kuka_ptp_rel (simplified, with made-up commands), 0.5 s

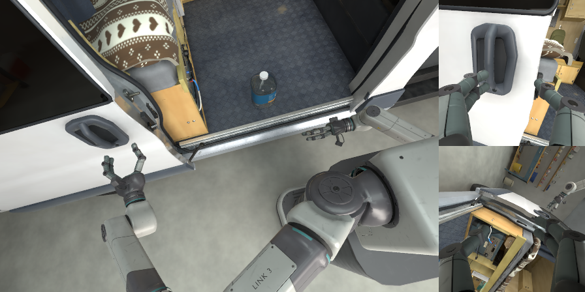R joints -4 17 -34 103 92 -51 -114, 342 95 890, 7 99 -14, -48 15 86, 76, tips 0 -47 146, 12 46 146, -12 46 147. L joints 70 128 -100 94 -126 -36 -45, 326 780 1204, 98 21 -2, 21 -98 6, 76, tips 0 47 146, 12 -46 146, -12 -46 147. Torso joints 385. Camera -10 424 1854, 39 6 -92, -22 -96 -15

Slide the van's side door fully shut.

R: GRIP(76.4)
L: PTP_REL {A1 1.05, A2 -1.55, A3 -1.11, A4 -4.66, A5 -0.82, A6 -3.91, A7 -0.57}
L: GRIP(76.3)
